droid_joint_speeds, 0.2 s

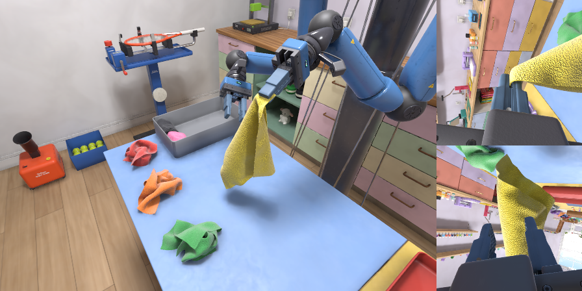R joints 11 -15 119 56 -74 93, 457 -111 222, 55 70 -45, -83 43 -35, 38. L joints -40 0 134 -42 -83 -57, 500 60 373, 89 13 -45, -44 -7 -90, 2. Torso joints 777. Base. Camera 850 402 607, -42 -66 -62, -83 56 -3

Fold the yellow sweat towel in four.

[0.01, 0.07, -0.54, 0.59, 0.15, -0.14, 0.59, -0.04, 0.04, -0.03, -0.06, -0.06, 0.04, 1.00, 0.000, 0.000, 0.000, 0.00]
